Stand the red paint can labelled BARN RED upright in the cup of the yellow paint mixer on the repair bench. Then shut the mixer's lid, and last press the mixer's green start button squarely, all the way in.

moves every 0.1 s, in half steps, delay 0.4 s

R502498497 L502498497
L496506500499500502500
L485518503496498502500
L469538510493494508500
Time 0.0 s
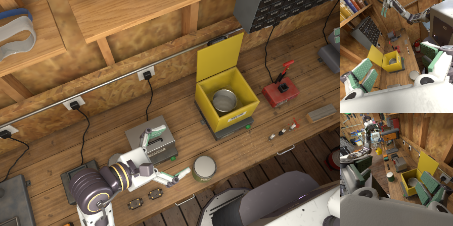C567 R627673383409534478494543590112e710740353 L497674302576541550548514414112e456735220

L453558514490492510500
L443570518489492512500
L437578522488492514500
L437580522486490513500
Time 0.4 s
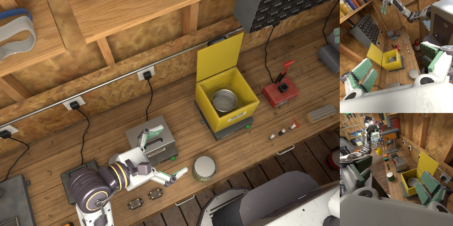C567 R627673383409534478494543590112e710740353 L495677303575543550549513414112e456735220

L440582521486490513500
L438582520488488514500
L439582518489488512500
L440582516489488512500
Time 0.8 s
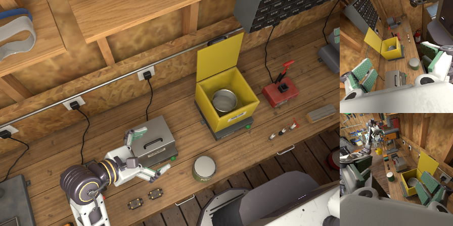C567 R627673383409534478495543590112e710740353 L481694308568554550554510416112e457739217

L438584515489486512500
L439584514487486511500
L440584512488486509500
L441584510488484509500
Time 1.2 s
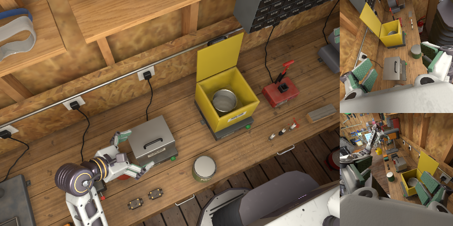C567 R627673383409534478494543590112e710740353 L467713313559564550560507420112e458742214

L442586509488482509500
L443586507488480509500
L447588504488480509500
L451590505486482508500
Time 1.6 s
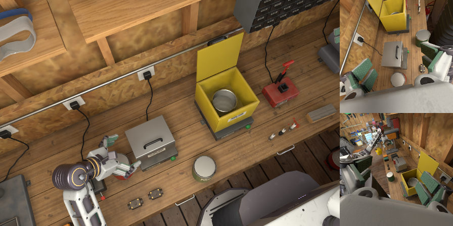C567 R627673383409534478494543590112e710740353 L453732317549572549567504426112e460745212

L453590506486482508500e502510504
L459592507486482508500
L469592510486482508500
L482580511489486507500
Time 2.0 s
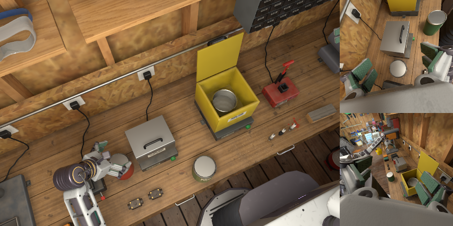C567 R627673383409534478494543590112e710740353 L440753318538580547577502436112e461747209

L494562510493492505500
L501540510495496504500
L503520506498498503500
L502506501
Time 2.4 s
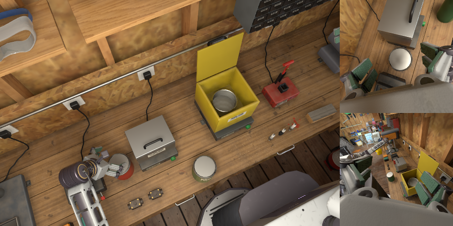C567 R627673383409534478495543590112e710740353 L432774321528586542584499446112e461749210

L504500498
hold
hold
L501496498
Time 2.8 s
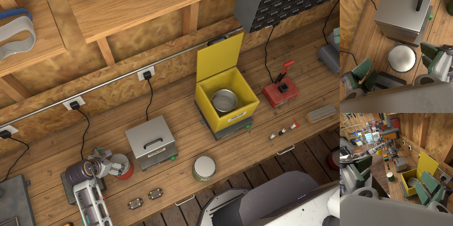C567 R627673383409534478494543590112e710740353 L431782323525588540586500448112e462751211

hold
hold
L505494496
hold
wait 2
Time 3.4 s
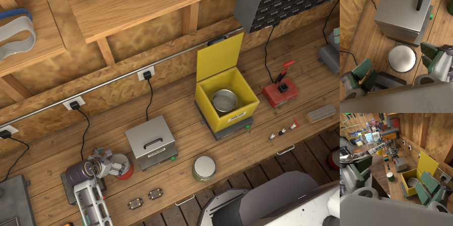C567 R627673383409534478495543590112e710740353 L431782323524588540586500448112e462751211

L501500498
L504514498
L508530498
L511548497e511526501
L511558497
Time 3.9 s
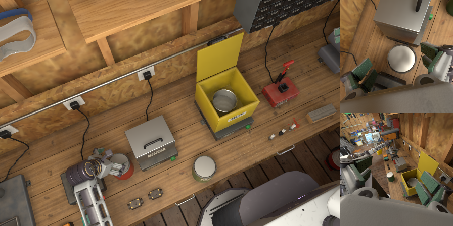C567 R627673383409534478494543590112e710740353 L432782323524588540586500448112e462751211

L506558497
L504552498
L501546498
L501540498
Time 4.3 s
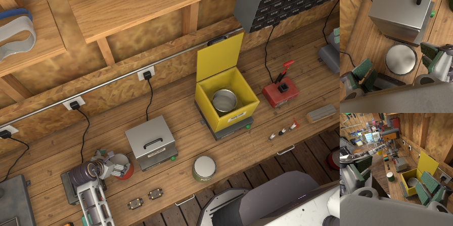C567 R627673383409534478494543590112e710740353 L433789323525588540586500448112e463753210

L501528498
L502514497
L502504497
hold
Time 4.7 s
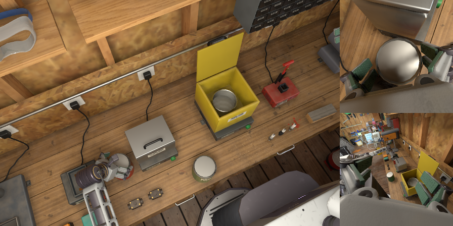C567 R627673383409534478494543590112e710740353 L434801323525588540585500448112e465757210

hold
L501496498500500500480
hold
hold
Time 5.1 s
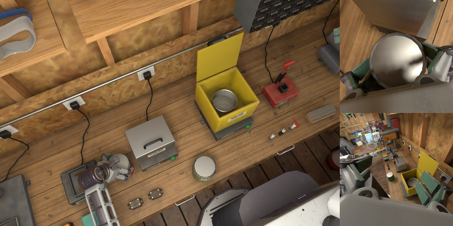C567 R627673383409534478494543590112e710740353 L434806323525588540586500448112e466759210

hold
hold
hold
hold
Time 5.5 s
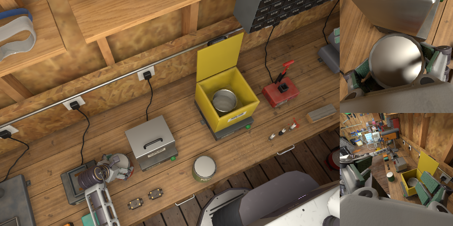C567 R627673383409534478494543590112e710740353 L434806322525588540585499448103e466759210

hold
L501482498
L501460498
L500422500
L501392498e485472505
L503372495e485472510
L505372496e485472514
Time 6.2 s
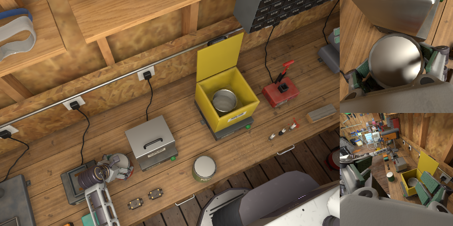C567 R627673383409534478495543590112e710740353 L434805322525588540586499448103e466759210

R505498499 L504374498e483466518
L506378501
L515380506502498501500
L529386514502494501500
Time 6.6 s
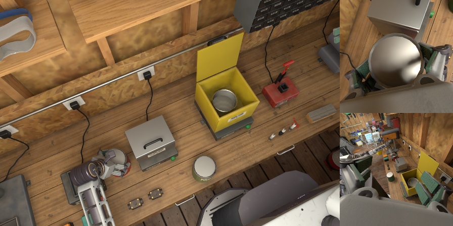C567 R627673383409534478495543590112e710740353 L434784322525588540586499448103e463753210

L548398525502492501500
L567412536502490501500
L581436544502488501500e497514554
L589458550503486499500
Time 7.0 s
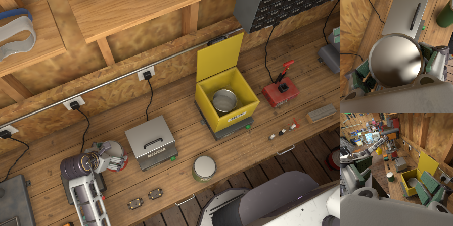C567 R626673383409534478495543590112e710740353 L435760324524588540586499449103e459745213

L593476555503486499500
L594484553501486498500
L595488552501486498500
L594490553503486499500
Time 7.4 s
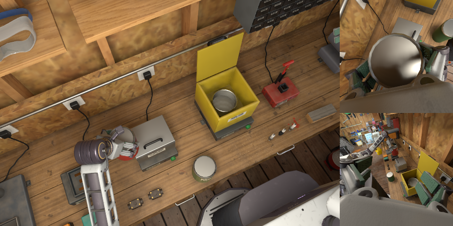C567 R627673383409534478495543590112e710740353 L450745333519589542591500457103e458744222

L596490554502486501500e516524578
L594490553502486501500
L594490553501486498500
L594490553501486498500
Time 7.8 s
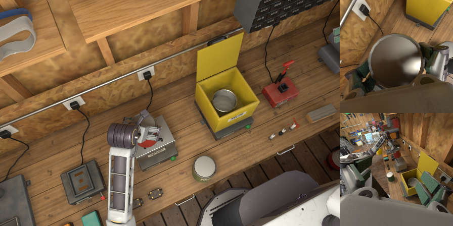C567 R627673383409534478495543590112e710740353 L471744346515589544595500468103e459748234

L595490552503486499500
L595490552503486499500
L592490552500484500500e531484580
L590490551500484500500e533478579
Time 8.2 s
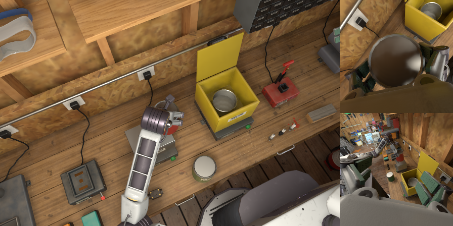C567 R627673383409534478495544590112e710740353 L492744359509589545598500480103e462751252

L590490551503486499500e542484579
L590492551503486499500
L592490552501486498500
L593490551500486500500e559472575
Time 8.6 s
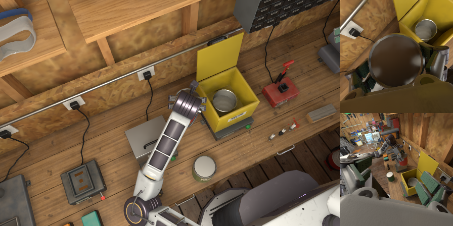C567 R627673383409534478494544590112e710740353 L513744371503589546600501492103e469750270

L590492551502486501500e554458567
L589496550503486499500
L580518546501486498500
L569544537501488498500
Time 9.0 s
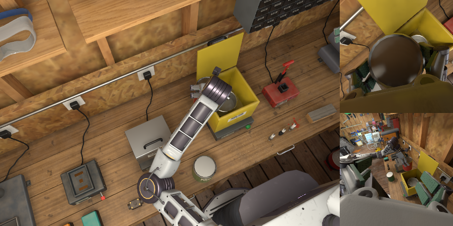C567 R627673383409534478494544590112e710740353 L534744384498589546600500504103e480746288

L541570521
L515584506502498501500
L499574497
L497552494501500498500
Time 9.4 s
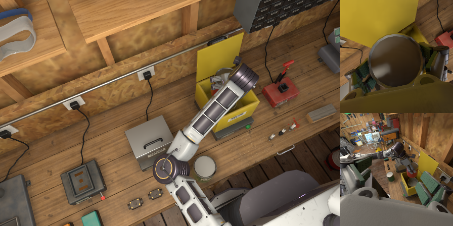C567 R628673383409534478494544590112e710740353 L553748396493589546599500515103e494740301

L497530494
L499512495
L500498496
hold
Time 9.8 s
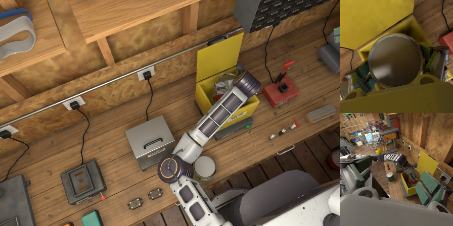C567 R627673383409534478494544590112e710740353 L557766399491588547599500517103e498747301

hold
hold
hold
hold
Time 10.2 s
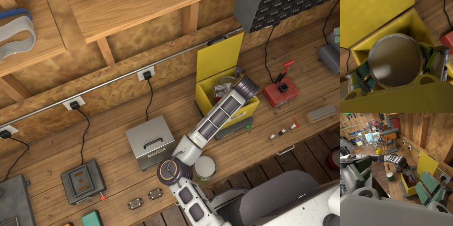C567 R628673383409534478494544590112e710740353 L558770399492588546599500517103e497750300

L497488494
hold
L498488492
L499490493
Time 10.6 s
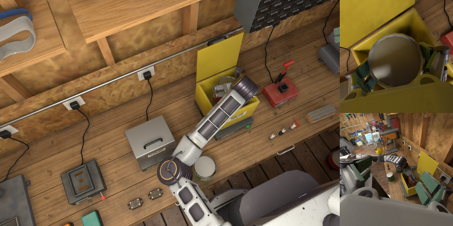C567 R627673383409534478494544590112e710740353 L557770398492588546599500517103e497750300

hold
hold
L503500490
L507514488
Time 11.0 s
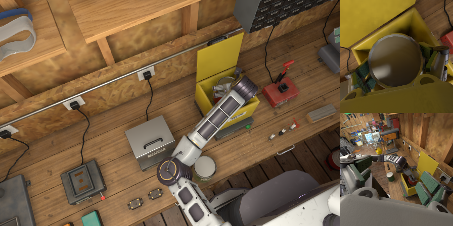C567 R627673383409534478494544590112e710740353 L557770398492588546599500517103e497750300

L506528490
L502536492
L499540495
L499540495
L499530495
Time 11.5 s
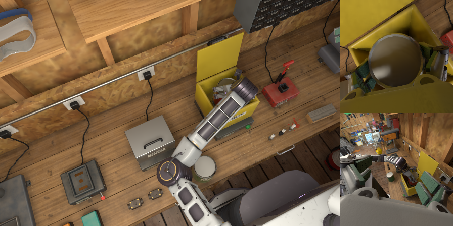C567 R627673383409534478494544590112e710740353 L558773397492588546599500517103e497751299

L499518493e509516496
L499508493e510512499
L501500494e506504501
L500500496e504500505
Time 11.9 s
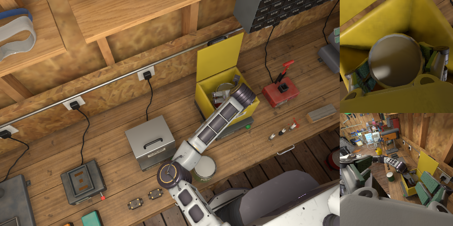C567 R627673383409534478494544590112e710740353 L558784397492588546599500517103e497755297

hold
hold
hold
L499504497499500502510
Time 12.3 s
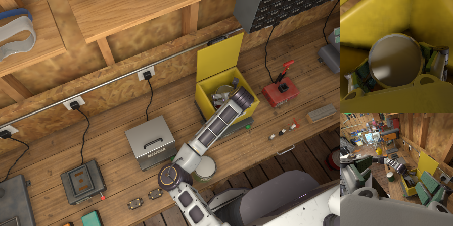C567 R627673383409534478494543590112e710740353 L558788397492588547599499517103e497758295

L499502497
L500500496
L499494495
L498480496
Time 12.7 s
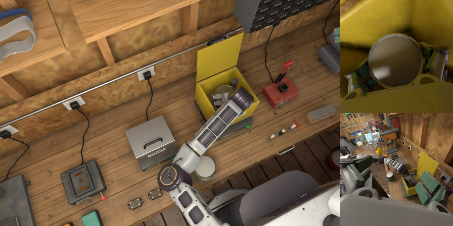C567 R627673383409534478494544590112e710740353 L558788397493588547599499517103e497758296

L498462496
L500438496
L499414497499502502492
L499404502501508507500
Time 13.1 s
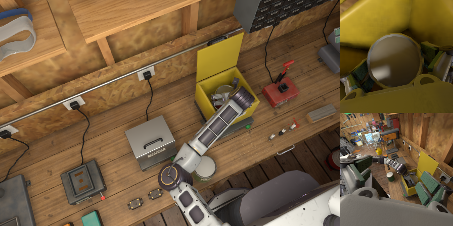C567 R628673383409534478494543590112e710740353 L558788397492588547599500517112e497758296

L497402505503516511482
L493414508503522515500
L492426509503526520484
L491432511504526521500
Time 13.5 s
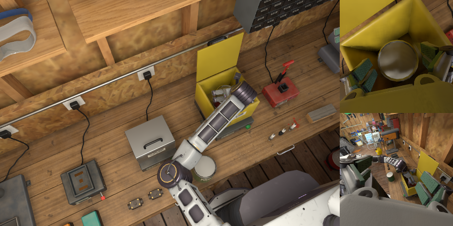C567 R627673383409534478494543590112e710740353 L558775397492588546599500517110e497753299

L491432511504526521484
L492432509503526523500
L492432509502526524485
L492432509502526524500
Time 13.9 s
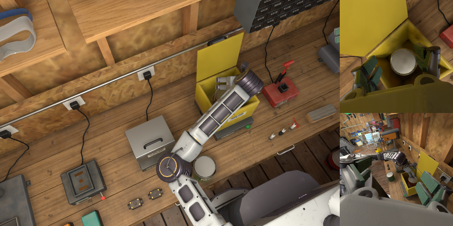C567 R628673383409534478494543590112e710740353 L557757399489586550599512501085e497741303

L492432509503526523486
L492432509502524524500
L490434510500524525487e515460511
L490438513500524525500
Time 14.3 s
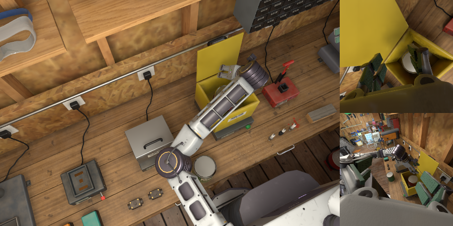C567 R627673383409534478494543590112e710740353 L555742402485582555594530481061e496730305

L489438515500524525490
L487440518500522525500
L485446522501522526495
L484452528500522525500
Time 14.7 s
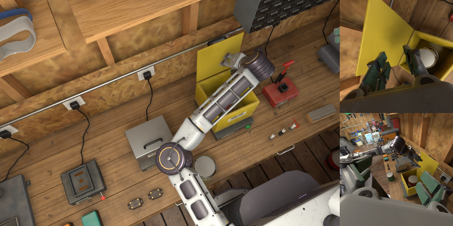C567 R627673383409534478494543590112e710740353 L554728405480579559581547465039e498720307

L479456532499522527500
L477462540499522527500
L474470545499520527500
L471484550500518525500
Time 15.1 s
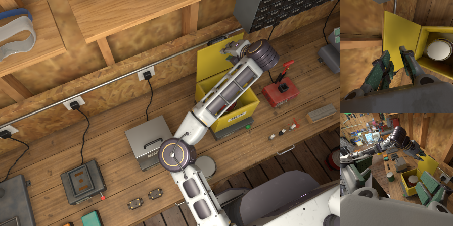C567 R628673383409534478494543590112e710740353 L552716411476574562562561451025e500711307

L469502554501516523500
L473524547505508515500
L480540535506502506500
L492536509498500499500
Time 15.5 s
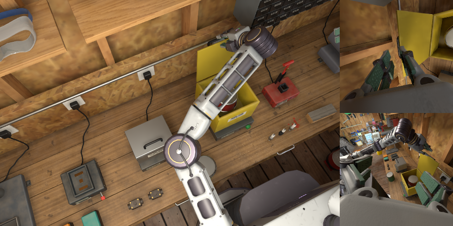C567 R627673383409534478494543590112e710740353 L547708420471570565540571441025e504703309

L504520484490500494500
L514506464481500489500
L519500455474500485500
L519502455468500484500
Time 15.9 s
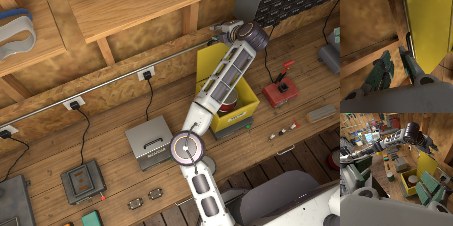C567 R628673383409534478494544590112e710740353 L542713431468566568527575440025e508704310

L519504458468500484500
L519506458469500485500
L517506459471500486500
L513504466476500489500
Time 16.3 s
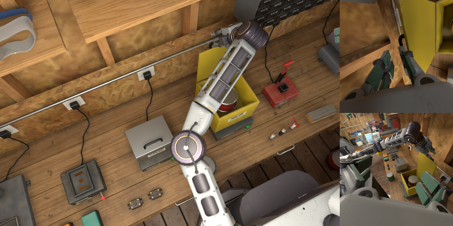C567 R627673383409534478494543590112e710740353 L544716426473577558532564430024e509704311

L508502474483500493500
L505502482489500496500
hold
L498496496498500499500
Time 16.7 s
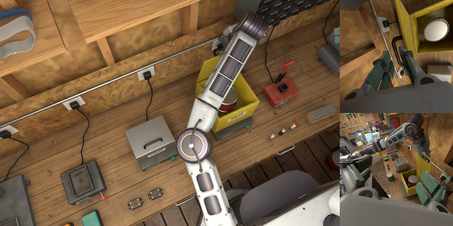C567 R628673383409534478494544590112e710740353 L548718418482591538538542417025e514702312

L496492500
hold
hold
hold
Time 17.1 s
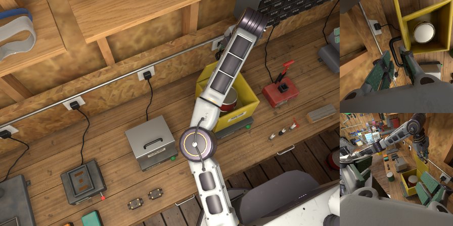C567 R627673383409534478494543590112e710740353 L550719414486594529539533414025e516702313

L494506503
L490514510
L490520510
L493522508500500500491
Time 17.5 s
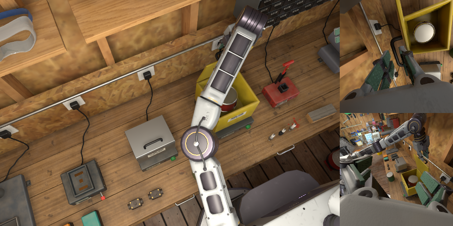C567 R628673383409534478494543590112e710740353 L549718415486595529539532414025e517701313

L497514501
L500506491502500501483
L506502478
L512506467503500499500e479522497
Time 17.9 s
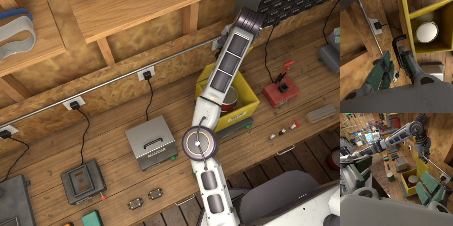C567 R627673383409534478494543590112e710740353 L548722418486595529539532414025e518702313

L516510456506498501500e466532492
L520516449510496503497
L520522449514496503500
L520528449516498504500
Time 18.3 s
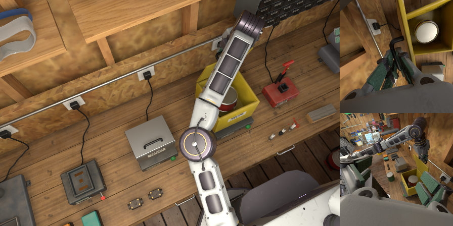C567 R628673383409534478494543590112e710740353 L549724416485594530538533413010e516704313

L520532449518498505500
L520538449521496507500
L521548447525496509500
L523558444526498510500
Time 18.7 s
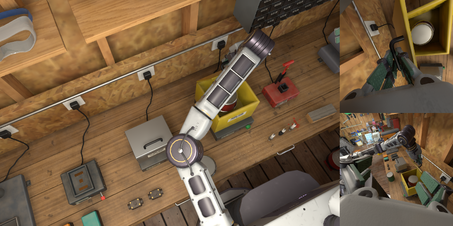C567 R628673383409534478494543590112e710740353 L554727405481590539536543417010e505710310

L521568447526498510500
L518572453528498511500
L512568463526498510500e485510489
L509562473521498507500e490484494
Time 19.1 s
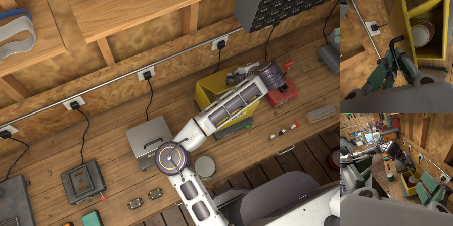C567 R628673383409534478494543590112e710740353 L560735393474580554531560427010e496716306

L502546485516498504500e495478497
L498536492512498502500e498490499
L497530494508498502500e502496501
L495524497504498500500e502494501
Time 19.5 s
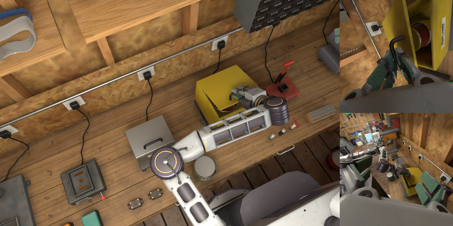C567 R628673383409534478494543590112e710740353 L565749382467564569525577441010e491720302

L495516501e502488501
L494510503e500484500
L494508503
L494508503
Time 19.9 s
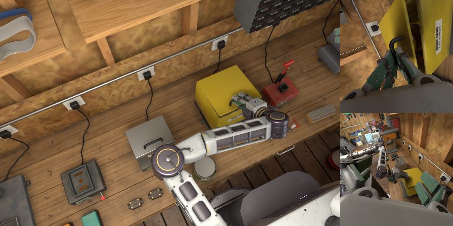C567 R628673383409534478494543590112e710740353 L566757379465557574522582447010e491716302

L493506505
L493504505
L493504505
L493504505
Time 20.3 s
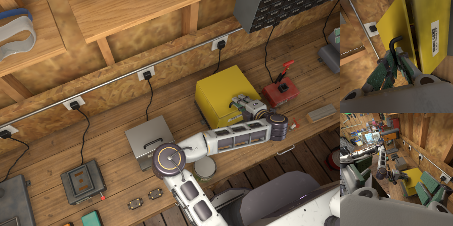C567 R628673383409534478494543590112e710740353 L566759378465557574522582447010e492714303

L493504505503498499500
L493504505
L493504505
L493504505
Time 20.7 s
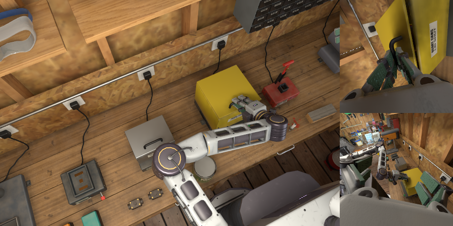C567 R628673383409534478494543590112e710740353 L567761378465557574522582447010e492714303

L493504505
L493504505
L493504505
L493504505
